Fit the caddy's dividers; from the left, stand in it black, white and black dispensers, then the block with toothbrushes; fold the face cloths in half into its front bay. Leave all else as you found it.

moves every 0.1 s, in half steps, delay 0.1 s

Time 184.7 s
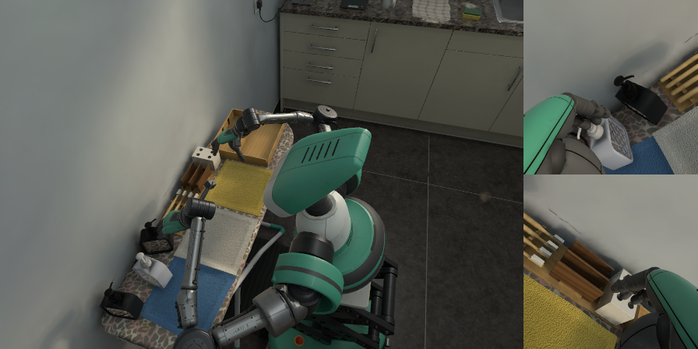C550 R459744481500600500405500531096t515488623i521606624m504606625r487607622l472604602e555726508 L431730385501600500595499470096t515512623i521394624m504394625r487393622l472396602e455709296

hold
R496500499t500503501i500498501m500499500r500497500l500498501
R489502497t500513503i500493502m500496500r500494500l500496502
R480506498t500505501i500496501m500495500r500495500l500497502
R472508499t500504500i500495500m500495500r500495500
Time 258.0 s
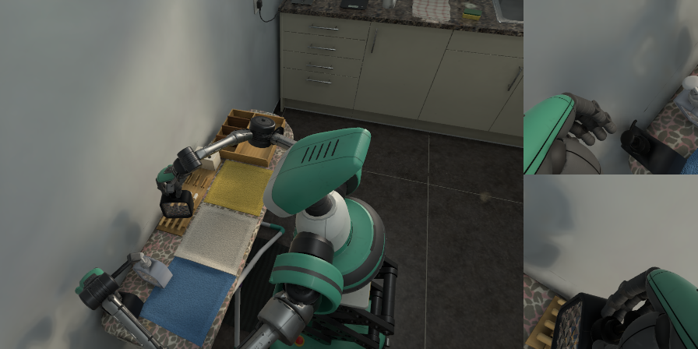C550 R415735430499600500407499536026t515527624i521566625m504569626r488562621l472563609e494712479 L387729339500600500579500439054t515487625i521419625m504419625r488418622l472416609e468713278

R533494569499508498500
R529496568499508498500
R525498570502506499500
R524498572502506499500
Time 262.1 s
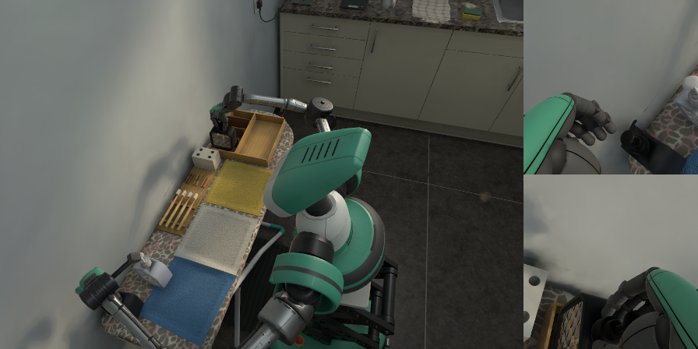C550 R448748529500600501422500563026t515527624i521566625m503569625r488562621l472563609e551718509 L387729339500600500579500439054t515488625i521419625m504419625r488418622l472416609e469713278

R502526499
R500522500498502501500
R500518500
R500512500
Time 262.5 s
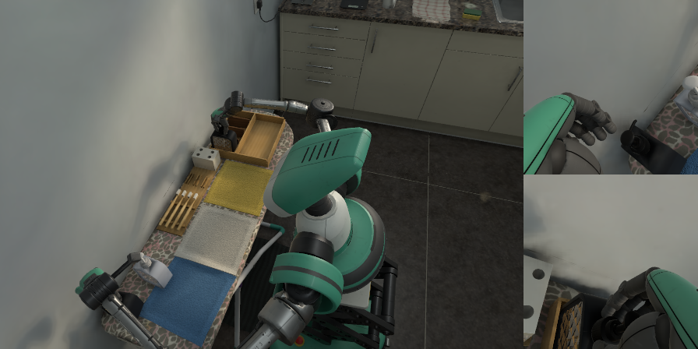C550 R448754529500600500423500564026t515527624i521566625m503569625r488562621l472563609e551718509 L387729339500600500579500439054t515488625i521419625m504419625r488418622l472416609e469713278

R502510499
R500508500
R500508500
R500508500
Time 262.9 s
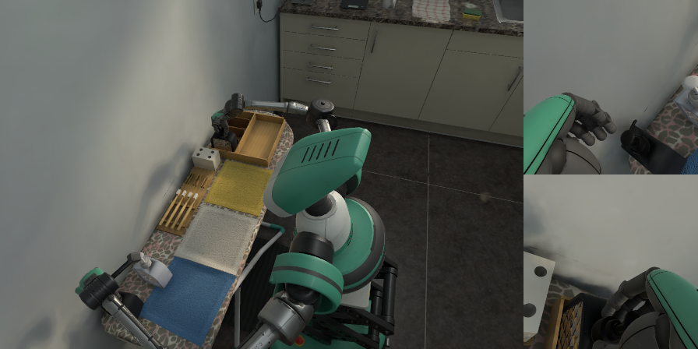C550 R448756529500600500423500564026t515527624i521566625m503569625r488562621l472563609e552719509 L387729339500600500579500439054t515488625i521419625m504419625r488418622l472416609e469713278

R503508501
R503508501
hold
hold
R503504501
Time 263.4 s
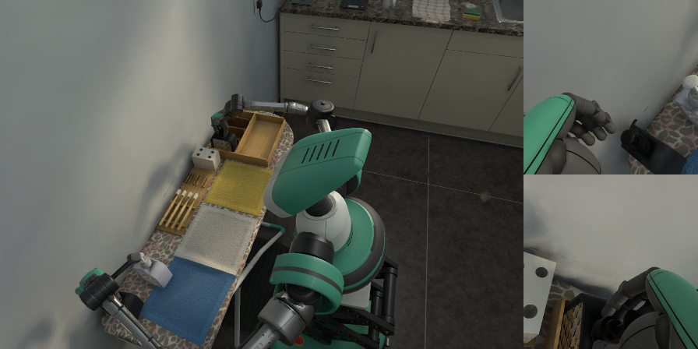C550 R448756528500600500423500564026t515527624i521566625m503569625r488562621l472563609e552719509 L387730338500600500579500439054t515488625i521419625m504419625r488418622l472416609e469713278

R503502501t501519494i500489497m501491497
R503502501t500507498i500496499m500497499
Rt500499500i500501500m500501500r500501500
Rt500499500m500501500r500502500l500502500
Rt500499500i500502500m500502500r500503500l500503500
Rt500498500i500502500m500502500r500503500l500504500
Rt500494500i500506500m500506500r500507500l500507500
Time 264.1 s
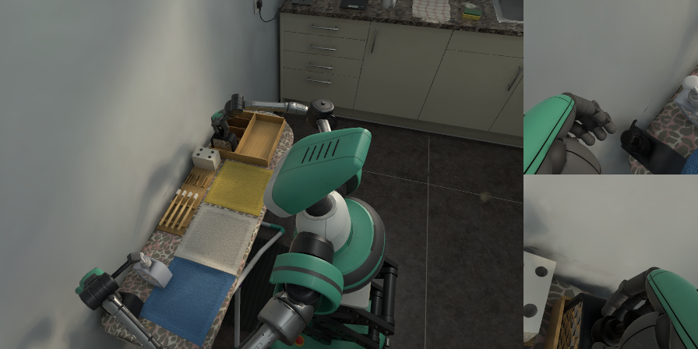C550 R448756528500600500423500564031t515524624i521569625m503572625r488564621l472565609e552719509 L387729338500600500579500439054t515488625i521419625m504419625r488418622l472416609e469713278

Rt500491500i499510500m500508500r500511500l500513500
R500498500t500493500i499510500m501505500r500511500
Ri500505500m501501500l500508500
Rt500499500i501500500
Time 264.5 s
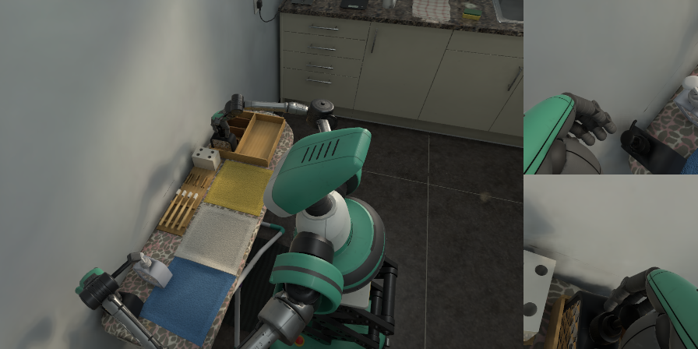C550 R448756529500600500423500564048t515517624i520579625m504579625r488576622l472578609e552719509 L387729339500600500579500439054t515488625i521419625m504419625r488418622l472416609e469713278

Ri501498500
Ri500498500
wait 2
R500490500r500501500
R500482500m500501500l500501500
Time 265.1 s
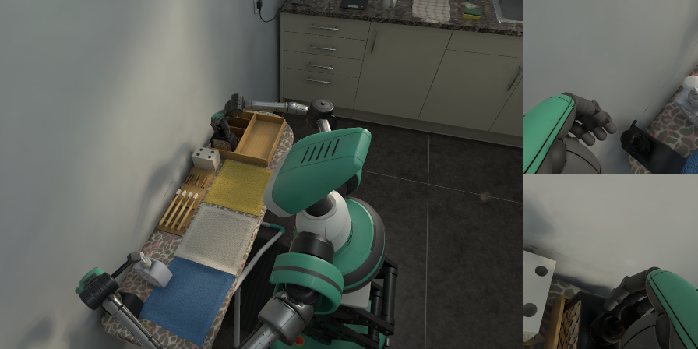C550 R448756529500600500423500564047t515516624i521578625m504578625r488577622l472580609e552719509 L387729339500600500579500439054t515488625i521419625m504419625r488418622l472416609e469713278

R502472499
R502466499t500499500i500501500r500501500
R499458498
R499456498t500498500i500502500m500501500r500502500l501501500
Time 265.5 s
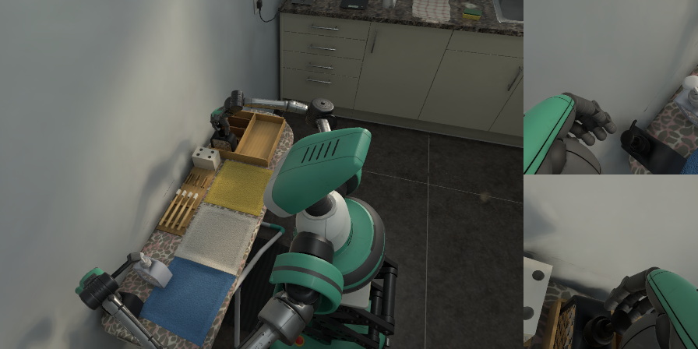C550 R448750529500600500423500564048t515516624i521578625m504578625r488579621l472581609e551718509 L387729339500600500579500439054t515488625i521419625m504419625r488418622l472416609e469713278

R501456496t500499500i500501500r500501500
R501458496t500499500i500501500m500501500r500501500l500502500
R502460493t500499500i500501500m500501500r500501500l500501500
R501462491m500501500l500501500
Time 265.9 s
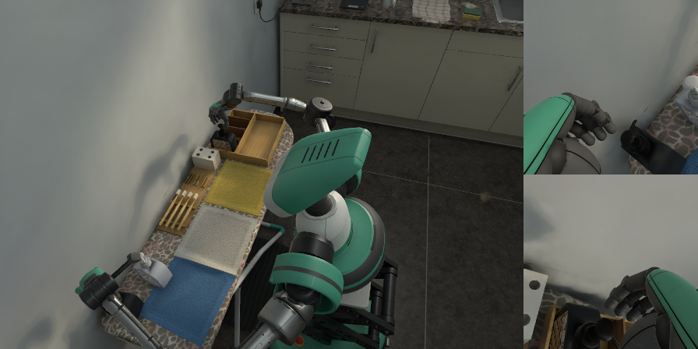C550 R448742528500600500423500564050t515515624i521579625m504579625r488580621l473582609e549717509 L387729339500600500579500439054t515488625i521419625m504419625r488418622l472416609e469713278

R501472489
R499480492
R501490496
hold
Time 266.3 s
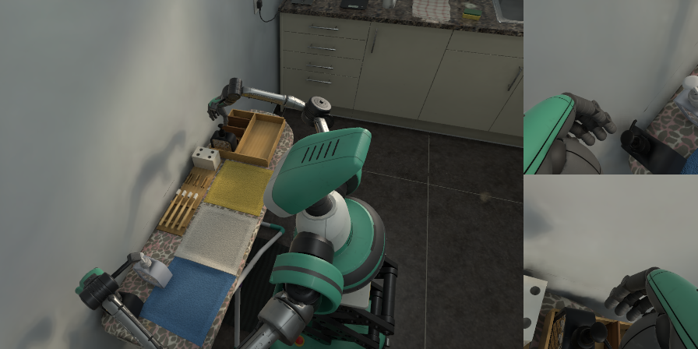C550 R448736526500600500423500564051t515514624i521580625m504580625r488580621l473583609e547716509 L387729339500600500579500439054t515488625i521419625m504419625r488418622l472416609e469713278

R500498500
hold
R499498496500498500500
R496498482500496500500e500492500 L499502503
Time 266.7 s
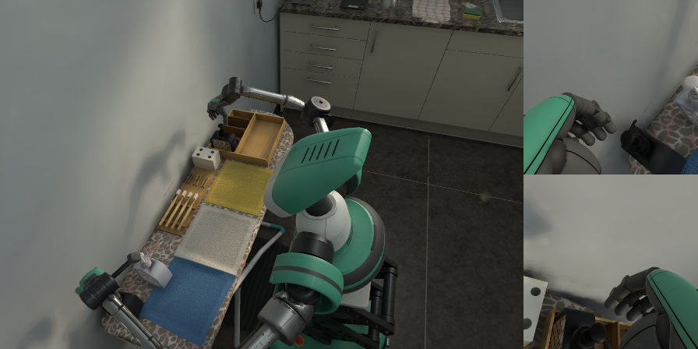C550 R448736526500600500423500564051t515514624i521580625m504580625r488580621l473583609e547716509 L387729339500600500579500439054t515488625i521419625m504419625r488418622l472416609e469713278

R492496463500494500500 L494506506
R486494439500490500500 L490510508
R482494422500486500500 L487514511
R478492408500484500500 L485516511
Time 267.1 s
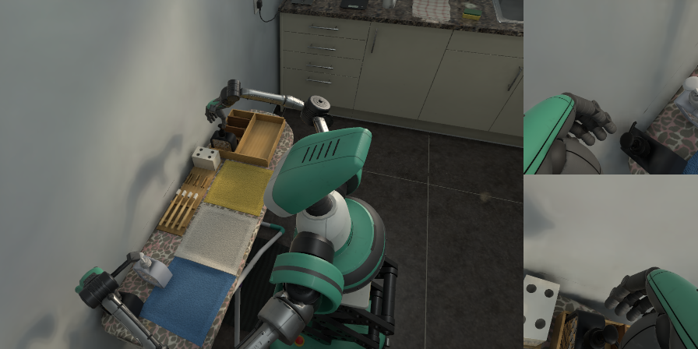C550 R446735517500600500419500559051t515514624i521580625m504580625r488580621l473583609e545715509 L385731340500600500579500439054t515488625i521419625m504419625r488418622l472416609e467713279

R476492403500482500500 L484518514
R476492401500482500500 L484518514
R476492401500484500500 L485520513
R473496399500484500500 L485520513
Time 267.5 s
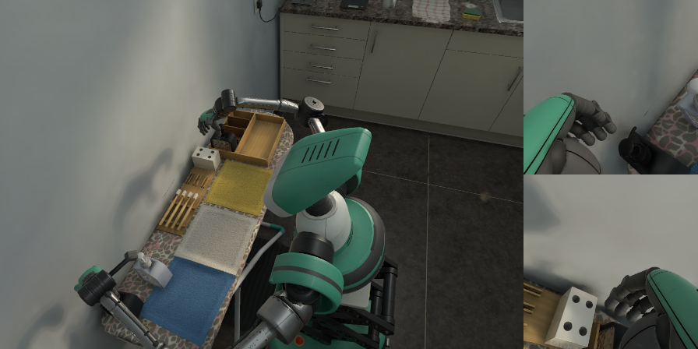C550 R441734499500600500413500550051t515514624i521580625m504580625r488580621l473583609e540715508 L382734342500600500579500439054t515488625i521419625m504419625r488418622l472416609e465714281

R471498400499486498500 L485520511
R471500400499486498500 L487518511
R470500403499486498500 L490518509
R470500403500488500500 L495516504
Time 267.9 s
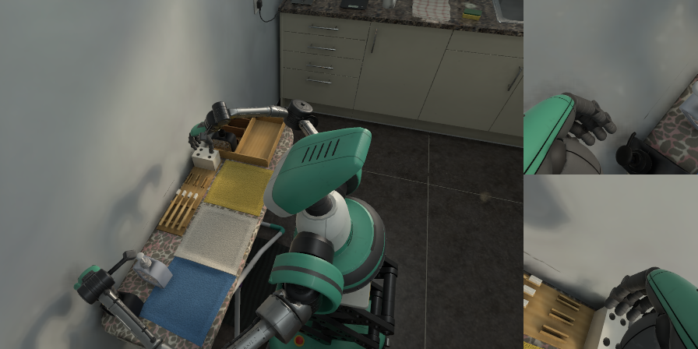C550 R435733478501600500409501540051t515514624i521580625m504580625r488580621l473583609e528716505 L379739345500600500579500439054t515488625i521419625m504419625r488418622l472416609e463715284

R469500401498488501500 L498512501
R471500400497488499500e438490466 L500506500
R470500403499486498500
R470498403500486500500 L500500500
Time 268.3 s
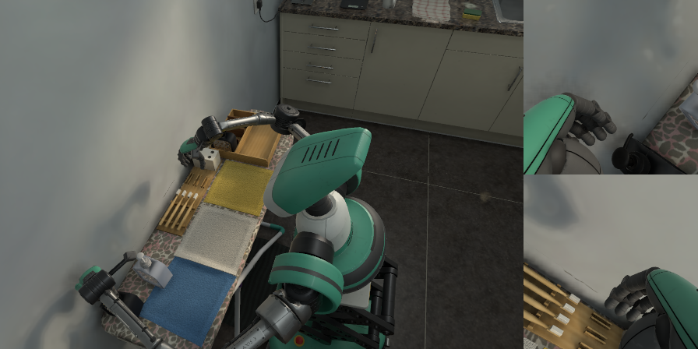C550 R428733455502600500405502531051t515514624i521580625m504580625r488580621l473583609e511714496 L378742346500600500579500439054t515488625i521419625m504419625r488418622l472416609e463717284

R469500401500486500500
R471500400500488500500
R472500402499488498500
R472500408497488499500
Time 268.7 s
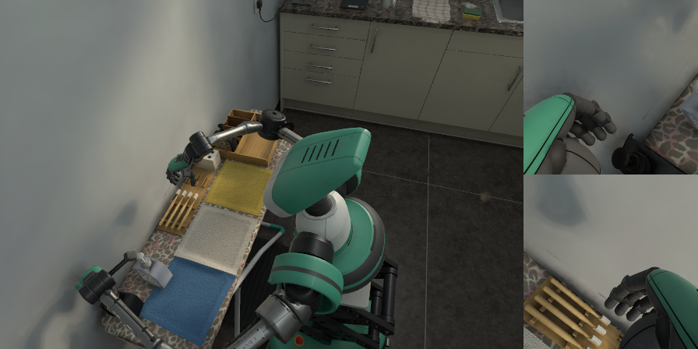C550 R422734437503600500403503523051t515514624i521580625m504580625r488580621l473583609e502713488 L378741346500600500579500439054t515488625i521419625m504419625r488418622l472416609e463716284

R474500416498488501500
R479500431498490501500
R486500450500494500500
R494500475
